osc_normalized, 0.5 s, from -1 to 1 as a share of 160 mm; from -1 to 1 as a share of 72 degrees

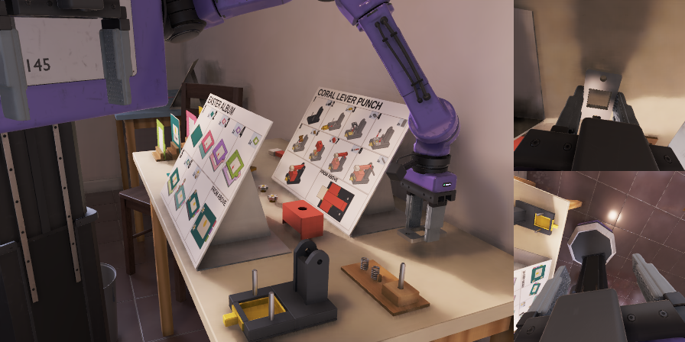R 333 -132 1134, 0 0 -100, 0 -100 0, 94. L 508 450 827, 0 0 -100, 84 -55 0, 44. Base. Camera 726 -351 1190, -59 75 -30, 79 61 -1

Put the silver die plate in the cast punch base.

[0.000, 0.000, 0.000, 0.000, 0.000, 0.000, -1.00, 0.022, -0.070, 0.298, -0.001, 0.001, -0.049, 0.27, 0.000, 0.000, 0.000]
